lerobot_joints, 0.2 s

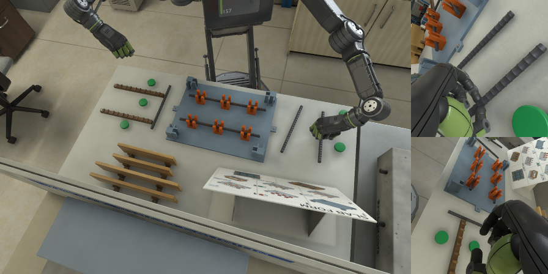R joints 87 119 -73 110 130 -86 -63, 228 -472 191, 0 1 -100, 55 84 1, 12, tips 18 28 106, 17 66 108, 7 43 74, -10 40 66, -22 39 59. L joints 69 28 -56 36 100 -89 -117, 603 247 7, 26 -11 -96, 39 92 0, 0, tips 18 -35 106, 19 -57 108, 7 -44 67, -10 -40 60, -21 -40 54. Torso joints 349. Base. Camera 995 -144 916, -45 -5 -89, 8 99 -9
{"right_j1.pos": 87.0, "right_j2.pos": 119.1, "right_j3.pos": -73.4, "right_j4.pos": 109.5, "right_j5.pos": 129.9, "right_j6.pos": -86.0, "right_j7.pos": -62.8, "right_grip.pos": 12, "right_thumb_x.pos": 17.6, "right_thumb_y.pos": 28.0, "right_thumb_z.pos": 106.3, "right_index_x.pos": 17.4, "right_index_y.pos": 66.0, "right_index_z.pos": 107.7, "right_middle_x.pos": 6.6, "right_middle_y.pos": 43.2, "right_middle_z.pos": 73.7, "right_ring_x.pos": -9.7, "right_ring_y.pos": 40.4, "right_ring_z.pos": 65.7, "right_little_x.pos": -21.6, "right_little_y.pos": 38.7, "right_little_z.pos": 59.0, "left_j1.pos": 69.5, "left_j2.pos": 28.4, "left_j3.pos": -56.2, "left_j4.pos": 36.1, "left_j5.pos": 100.3, "left_j6.pos": -88.9, "left_j7.pos": -116.8, "left_grip.pos": 0, "left_thumb_x.pos": 18.1, "left_thumb_y.pos": -35.4, "left_thumb_z.pos": 105.8, "left_index_x.pos": 18.8, "left_index_y.pos": -56.8, "left_index_z.pos": 107.9, "left_middle_x.pos": 6.7, "left_middle_y.pos": -44.2, "left_middle_z.pos": 67.4, "left_ring_x.pos": -9.5, "left_ring_y.pos": -40.1, "left_ring_z.pos": 59.7, "left_little_x.pos": -20.7, "left_little_y.pos": -39.8, "left_little_z.pos": 54.3, "t1.pos": 348.8, "forward.pos": 0.0, "left.pos": 0.0, "turn_left.pos": 0.0}

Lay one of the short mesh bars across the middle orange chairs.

{"right_j1.pos": 87.0, "right_j2.pos": 119.1, "right_j3.pos": -73.4, "right_j4.pos": 109.5, "right_j5.pos": 129.9, "right_j6.pos": -86.0, "right_j7.pos": -62.9, "right_grip.pos": 12, "right_thumb_x.pos": 17.6, "right_thumb_y.pos": 27.0, "right_thumb_z.pos": 106.9, "right_index_x.pos": 17.6, "right_index_y.pos": 66.3, "right_index_z.pos": 107.6, "right_middle_x.pos": 6.6, "right_middle_y.pos": 43.4, "right_middle_z.pos": 73.4, "right_ring_x.pos": -9.7, "right_ring_y.pos": 40.5, "right_ring_z.pos": 65.3, "right_little_x.pos": -21.4, "right_little_y.pos": 38.8, "right_little_z.pos": 59.1, "left_j1.pos": 70.6, "left_j2.pos": 30.6, "left_j3.pos": -55.2, "left_j4.pos": 44.3, "left_j5.pos": 100.4, "left_j6.pos": -90.2, "left_j7.pos": -109.4, "left_grip.pos": 0, "left_thumb_x.pos": 19.1, "left_thumb_y.pos": -48.4, "left_thumb_z.pos": 98.8, "left_index_x.pos": 21.8, "left_index_y.pos": -42.8, "left_index_z.pos": 98.9, "left_middle_x.pos": 6.7, "left_middle_y.pos": -44.2, "left_middle_z.pos": 64.4, "left_ring_x.pos": -9.5, "left_ring_y.pos": -41.1, "left_ring_z.pos": 56.7, "left_little_x.pos": -20.6, "left_little_y.pos": -39.8, "left_little_z.pos": 52.8, "t1.pos": 348.9, "forward.pos": 0.0, "left.pos": 0.0, "turn_left.pos": 0.0}
